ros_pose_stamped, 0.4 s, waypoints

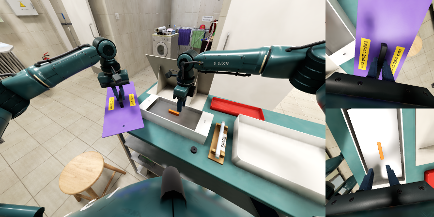R 506 -57 130, -1 0 -100, 90 -44 -1, 35. L 516 231 163, 1 0 -100, -37 93 0, 14. Base. Camera 113 6 467, 74 5 -67, 6 -100 0
right_pose: {position: {x: 0.5062, y: -0.0569, z: 0.1299}, orientation: {x: -0.848, y: -0.531, z: 0.004, w: 0.002}}
right_gripper: {position: 0.0352}
left_pose: {position: {x: 0.5161, y: 0.2310, z: 0.1625}, orientation: {x: -0.186, y: 0.983, z: -0.002, w: 0.003}}
left_gripper: {position: 0.0136}
base: {forward: 0.0000, left: 0.0000, turn_left: 0.000}

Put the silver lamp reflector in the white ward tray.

right_pose: {position: {x: 0.5344, y: -0.0270, z: 0.1281}, orientation: {x: -0.847, y: -0.531, z: 0.000, w: 0.000}}
left_pose: {position: {x: 0.5155, y: 0.2400, z: 0.1645}, orientation: {x: -0.164, y: 0.986, z: -0.002, w: 0.003}}
left_gripper: {position: 0.0001}
